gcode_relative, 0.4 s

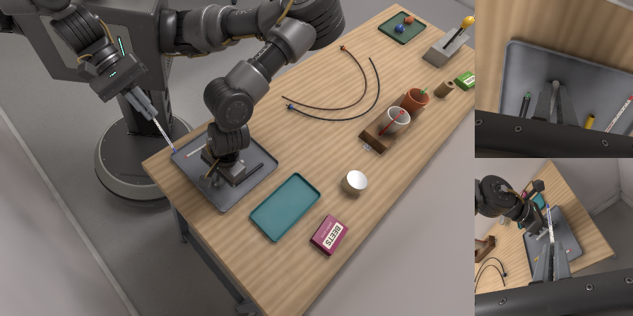R 361 202 189, 41 66 -63, 49 -74 -46, 4. L 434 376 17, 3 -3 -100, -65 -76 0, 10. Camera 758 361 700, -50 8 -86, -4 99 11

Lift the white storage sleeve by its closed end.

T1 G91 G1 X0.0 Y0.0 Z0.0 A0.0 B0.0 C0.0 S0.0
T2 G91 G1 X3.0 Y0.7 Z19.0 A0.0 B0.1 C1.0 S0.0
